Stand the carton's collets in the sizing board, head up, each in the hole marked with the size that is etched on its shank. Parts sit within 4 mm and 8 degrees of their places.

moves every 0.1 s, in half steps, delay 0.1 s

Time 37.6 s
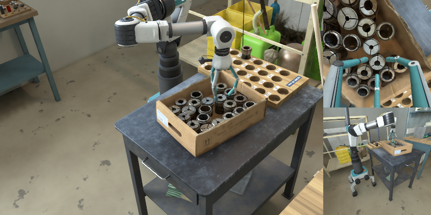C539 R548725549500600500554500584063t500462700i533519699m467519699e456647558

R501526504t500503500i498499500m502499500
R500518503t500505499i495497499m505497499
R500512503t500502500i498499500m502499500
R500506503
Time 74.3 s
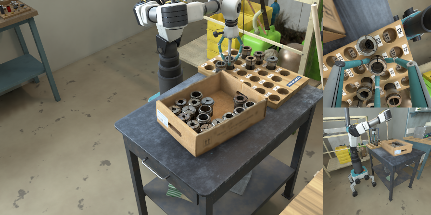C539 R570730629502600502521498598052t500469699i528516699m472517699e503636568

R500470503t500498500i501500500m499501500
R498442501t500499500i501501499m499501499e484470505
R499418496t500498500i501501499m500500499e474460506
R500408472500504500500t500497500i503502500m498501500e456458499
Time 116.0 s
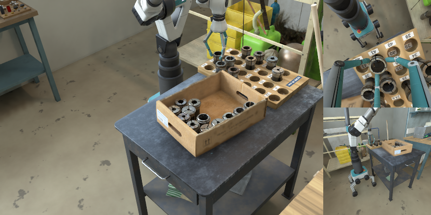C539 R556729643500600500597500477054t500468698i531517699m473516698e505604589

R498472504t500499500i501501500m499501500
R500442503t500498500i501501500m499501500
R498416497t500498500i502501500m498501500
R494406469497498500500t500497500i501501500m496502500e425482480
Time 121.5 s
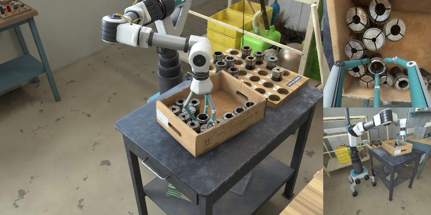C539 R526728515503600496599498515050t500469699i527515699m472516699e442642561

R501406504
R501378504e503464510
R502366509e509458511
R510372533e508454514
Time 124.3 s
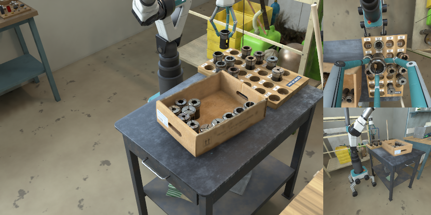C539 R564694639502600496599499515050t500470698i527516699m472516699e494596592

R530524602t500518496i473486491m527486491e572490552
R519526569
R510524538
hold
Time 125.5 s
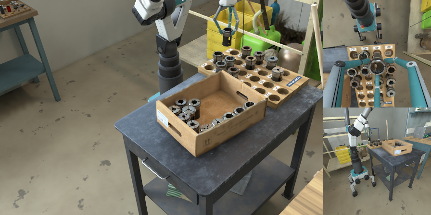C539 R569705655503600497599498515050t500470698i527516699m472516699e507596600

R495594507e540516515
R497584505e538516513
R498566504
R500552503
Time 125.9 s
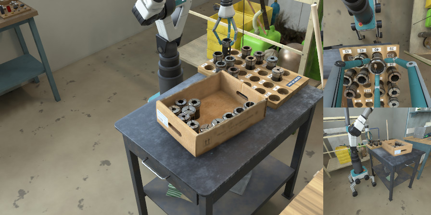C539 R569721656504600496599497515050t500470698i527516699m472516699e514598603

R500542503
R498536501
R500524503
hold
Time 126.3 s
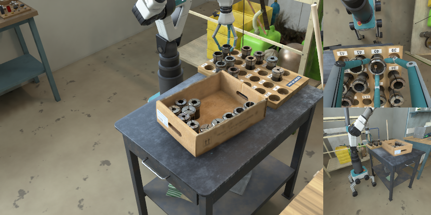C539 R569728656504600496599497515050t500470698i526516699m472516699e518600604

R500500503
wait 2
R500498503t500509498i486493496m514493496
R500496503498498501500t500501500i500500501m500500501
R500484503t500499500i501500500m499500500
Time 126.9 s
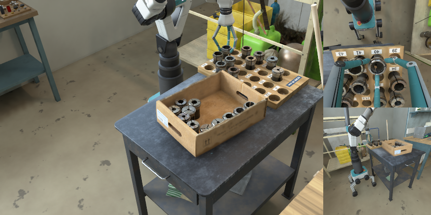C539 R569728656504600496599497515051t500469698i527516699m472517699e518601604

R500466503t500498500i501500500m499500500
R500436500t500498500i501500499m499500499e463480489
R495410494t500498499i501501499m499501499
R481406464500496500500t500495500i505503500m496502500
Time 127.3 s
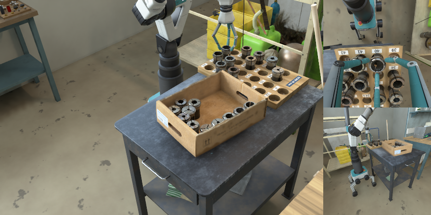C539 R569722655504600495599497516055t500467699i529517699m470517699e513598602

R467416429501490502500t500495501
R453444399501480504500e395514412
R448468383499472506500e395530410
R444486378501466507500t500499500e395542412
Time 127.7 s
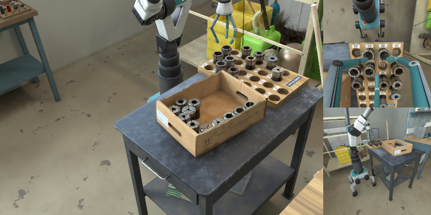C539 R563708643503600496597497523065t500461699i533520699m466519699e495599589

R445494375499462508500e396550417
R445498375499462508500e396554424
R445498375498460507500e398556436
R445498375498460507500e397558444
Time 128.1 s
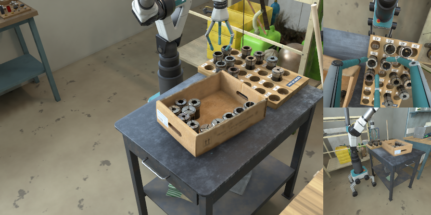C539 R553708621500600498590501544066t500461699i533520699m466519699e477608576

R445500375498460507500e401560453
R445500375496460508500e405560461
R445498375496460508500e410556470
R444498378496460508500e415556476
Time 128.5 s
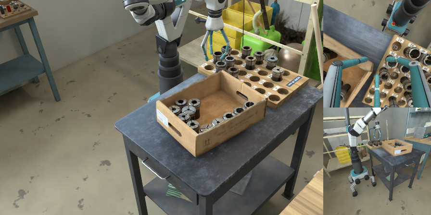C539 R543708599497600497577504564066t500460699i533520699m466519699e460618568

R446498377496460508500e418554481
R444498378496460508500e422554485
R445498375495460507500e429552490
R443498377495460507500e434550494
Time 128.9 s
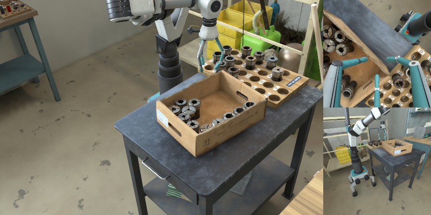C539 R533708577494600495559507580066t500460699i533520699m466519699e446627566

R443498377495460507500e439546497
R444498378495462507500e443544499
R444498378494462505500e450540501
R443498377494460505500
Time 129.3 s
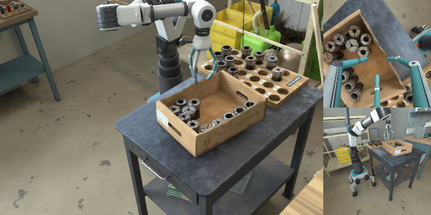C539 R523708555492599492538511592066t500460699i533520699m466519699e436635566

R443498377494460505500
R443502377494464505500
R444508378494470505500
R449518390494478502500e478526502
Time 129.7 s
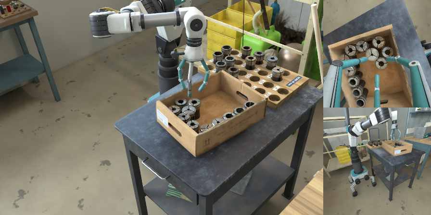C539 R513708533492599488517513598066t500460699i533520699m466519699e430641566

R456528410494486502500
R471530441
R485526468
hold
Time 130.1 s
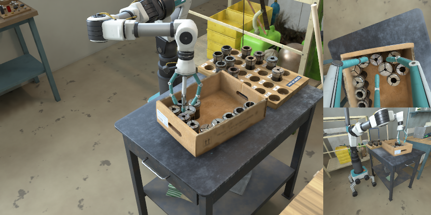C539 R506713517492599485508516598066t500460699i533520699m466519699e427644566

R499506498
R500500503500500500500
R501498504
hold
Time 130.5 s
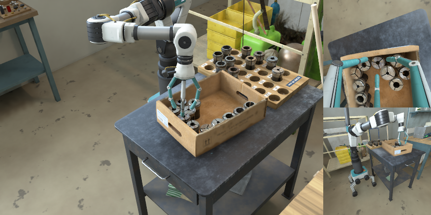C539 R506715516492599485508516598066t500460699i533520699m466519699e427645566

hold
hold
R502504503
R502514503
R502528503500502500500
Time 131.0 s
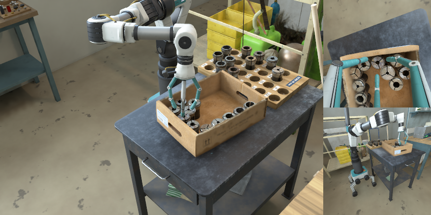C539 R506716516492599485508516598066t500460699i533520699m466519699e428645566

R502540503499504498500
R502544503
R502540503
R500534503
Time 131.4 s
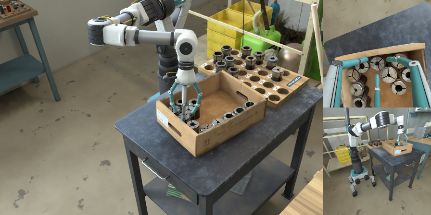C539 R507723517493598484510516598065t500462699i533520699m466519699e428647565

R498526501t500501501i498499500m502499500e501522494
R497518502t500504500i495496499m506497499
R497512502t500509499i488493498m513493498
Rt500499500i500500501m500501500
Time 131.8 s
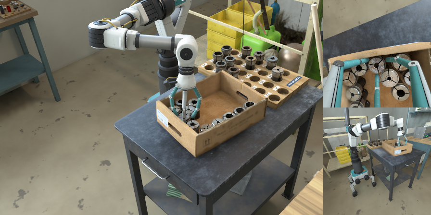C539 R507727516493598484510516598054t500466699i529517698m472516699e427650565

Ri503502501m496503501
Rt500496501i505502501m493504501
Rt500504500i494496499m506496499
Rt500513497i483490496m518489496
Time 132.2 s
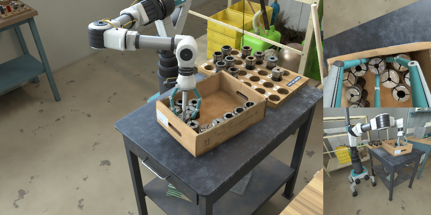C539 R507728517493598484510517598058t500465699i531518699m469518699e427650565

Rt500521495i473485492m528484492
Ri476486492
R501490504t500519495i476485492m522487493
R501478504m522487493
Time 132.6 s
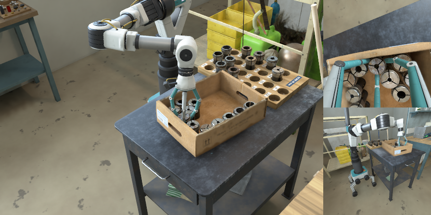C539 R506728516493599485510516598048t500468699i527516699m476514698e427650565

R501452504
R501416504
R502386503
R504364505e509460505
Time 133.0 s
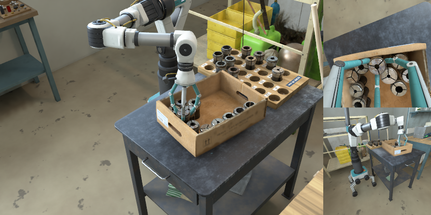C539 R506717516493599485510516598048t500469698i526516699m475515699e427648565

R517366515498502501500i476483492m523486492e524452501
R540378532498506501500e542446498
R571406551501510502500e563442493
R595438565501512502500e577448490
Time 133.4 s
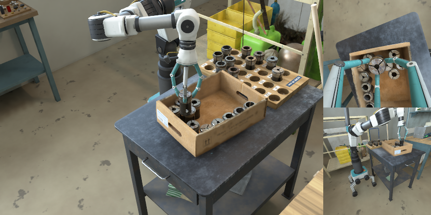C539 R512697520492598485513516598048t500469698i527516699m476515698e433639565

R608462572500514500500e585450491
R612480580500514500500e591458492
R612488580502514499500e593462495
R615494580502514499500e597468497
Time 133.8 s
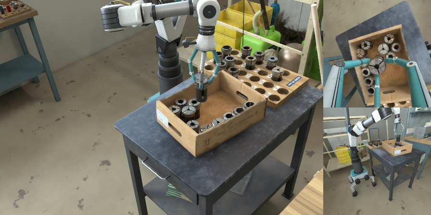C539 R531693533491598486521516596048t500469698i527516699m476515698e449630564

R615494580502514499500e601468502
R615494580502514499500e605470506
R613494581502514499500e606474511
R613494581502514499500t500518496i477483492e609478515
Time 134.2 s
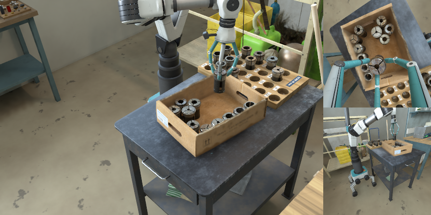C539 R551693546490599487529515594048t500469698i527516699m476515698e467624565

R613494579500514497500e610482520
R613494579500514497500e612484526
R613494579499514498500e612488531
R613494581500514500500e614494537
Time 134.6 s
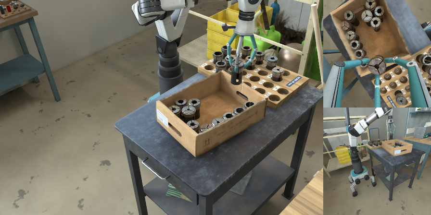C539 R571693559489599488537515592048t500468698i527516699m476515698e487620569

R613494581500514500500e616498543
R613494581502514499500e615502549
R613494579500514497500e613508553
R612498580500512497500e614512560
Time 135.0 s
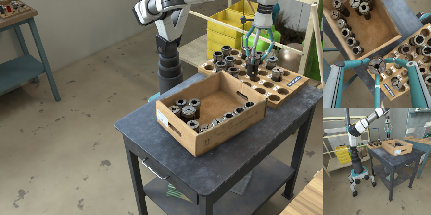C539 R591693572488599490545514588048t500468698i527516699m476515698e507620578

R605506575499510498500e607520561
R595518568e594526558
R571524551499504498500e570526544
R543524532
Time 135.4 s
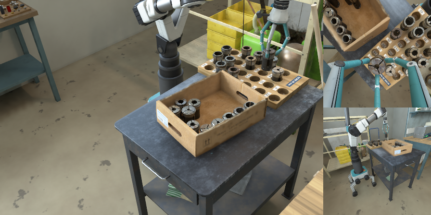C539 R608696584488599490549515586048t500468698i527516699m476515698e524623588

R518516514
R503506508
Ri477482492m523486492
hold
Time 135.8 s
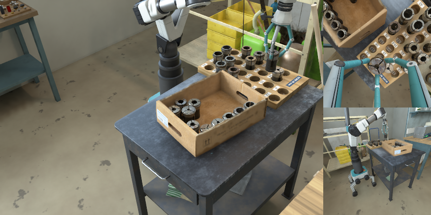C539 R610699585488599490549514586048t500468698i527515699m476515698e526625589

hold
hold
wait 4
R499510506
R499530506
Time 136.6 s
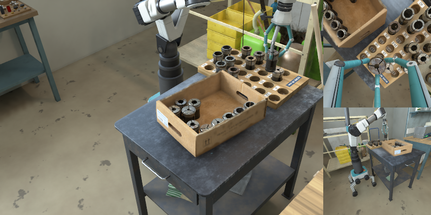C539 R610700585488599490549514586048t500468698i527515699m476515698e526625589

R499564506e508532488
R501586504e510540487
R501590504499500498500e509540485
R501580504e509542485
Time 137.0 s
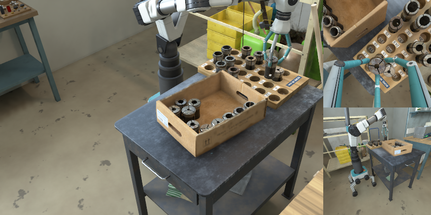C539 R610713585488599490549514586048t500468698i528515699m476515698e527630586

R500562503i475484492m522485492e507534489
R500548503e508528494
R498538504e508522497
R499536506e510526497
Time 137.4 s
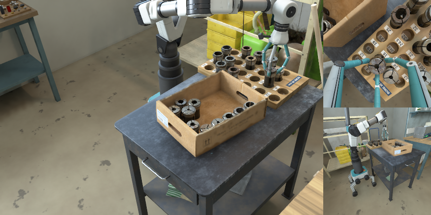C539 R610724585489599490550514586048t500468698i527515699m476514698e528635585

R500522503e506516498
R500508503
hold
hold
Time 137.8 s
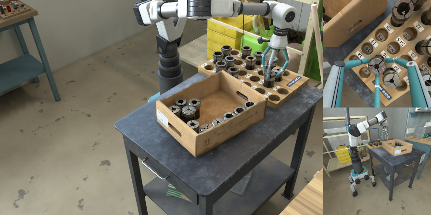C539 R610727585489599490550514586048t500468698i527515699m476514698e528636584

hold
R500498503t501514497i482487494m517489494
R500496503t500505499i494496498m506496498
R500486503t500499500i501500500m499500500
R498470504t500499500i501501500m499501500
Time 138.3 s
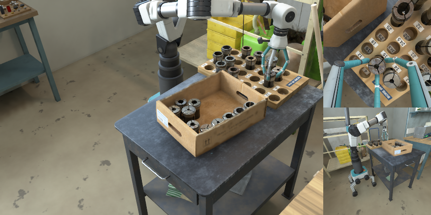C539 R610727585489599490550514586051t500467699i528516699m475515699e528636584

R496438501t500499500i501501500m499501500
R487414493t500499500i501501500m499501500e484464502
R461412470500498500500t500497500i503501500m498501500e461460483
R432430447500494500500i503502500m495503500e431466461
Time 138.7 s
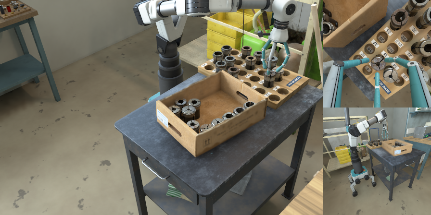C539 R608715584489599490549514586055t500465699i530517699m473516699e525630584

R412452427502490499500i503502500m495503500e406478442
R400472419503486498500t500499501e396488437
R396488414504484499500t500499501m498501501e389494440
R394494415504482499500
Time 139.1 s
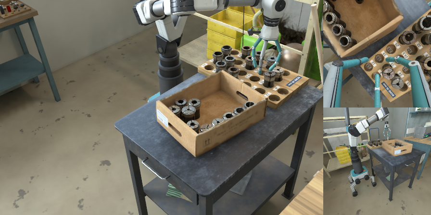C539 R592709570491599490543512589063t500462699i533519699m468519699e506627574

R396496417503482498500
R396498417505480496500e389516453
R396500414505480496500e388522459
R396498414503482498500e393520468
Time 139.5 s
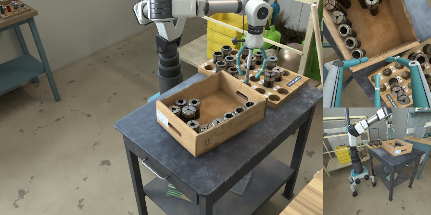C539 R574709555495600493533509594063t500462700i533519699m467519700e486628565

R397496416503482498500e396526472
R397496416504482499500e401528479
R397498416504482499500e405530483
R396498414504482499500e407528489
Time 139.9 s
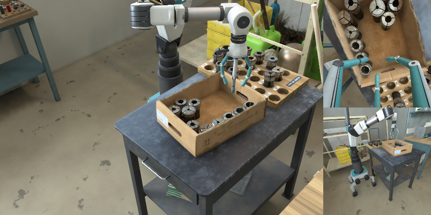C539 R556709540497600495522506597063t500462700i533519699m467519700e468633561

R396496414503482498500e413528493
R394496415503482498500e419530495
R396498414504482499500e429532498
R396498414504482499500e434530501
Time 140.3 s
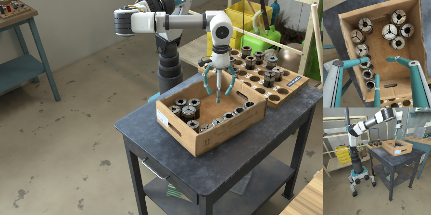C539 R538709525499600497511503599063t500462700i533519699m467519700e453637561

R396502414504482499500e443530502
R399506417503484498500e448528503
R409518427503488500500e461526503
R424528440
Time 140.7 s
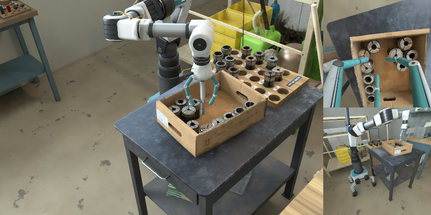C539 R521711510501600500502500600063t500462700i533519699m467519700e443642561

R452532462
R474526480
R491516495
R498504501
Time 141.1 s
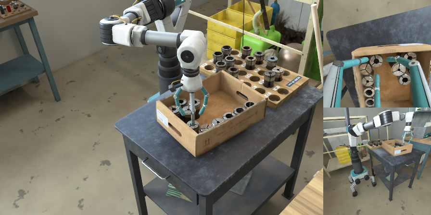C539 R514716505500600501501499600063t500462700i533519699m467519700e441645561

hold
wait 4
R502496503
hold
hold
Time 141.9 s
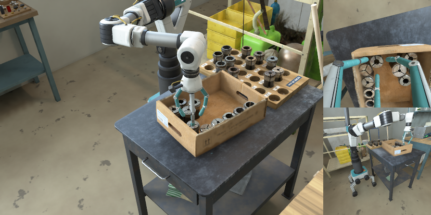C539 R514716505500600500501500600063t500462700i533519699m467519700e441645561

hold
R501508502499498498500
R503522500
R503540500
R501548502
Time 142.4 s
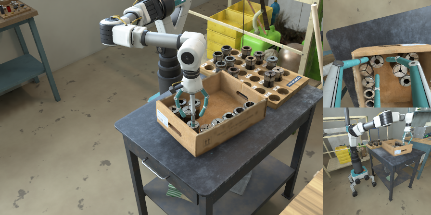C539 R515719504500600500500500600063t500462700i533519699m467519700e441646561

R500546503
R500536503t500502500i498499501m502498500
R500524503t500504499i495497500m506496499
R498516501t500509498i488493498m513492497
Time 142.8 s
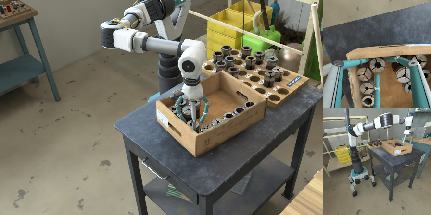C539 R515726504500600500500500600060t500465699i532518699m468518700e441649560

R497508502t500499500i499500500m500501500
Rt500497501m496502501
Rt500496501
Rt500498501m502499500
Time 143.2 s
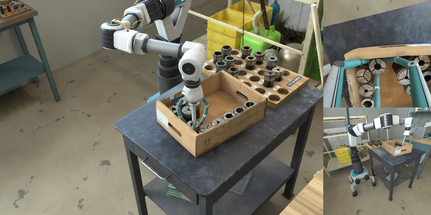C539 R515728504500600499499501600057t500466699i531518700m470518700e441649560

Rt500506499i491494498m510494498
Rt500515497i481488495m520489495
Rt500521495i473484492m526485492
R497498502
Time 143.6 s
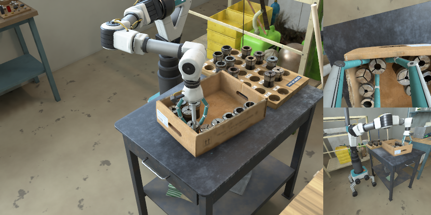C539 R515728504500600499499501600051t500469698i529517699m473515699e441649560

R497488502i474485492
R497472502e506486501
R497440502
R500404503
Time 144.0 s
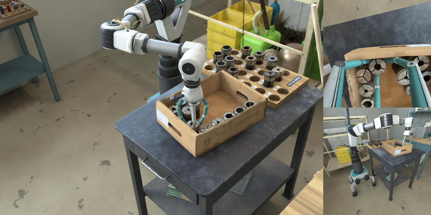C539 R515725504500600500500500600051t500469698i528517699m473515699e441648561

R501378504
R506366508500502500500e519460505
R520370525500504500500e523452507
R539386549500508500500e525452509
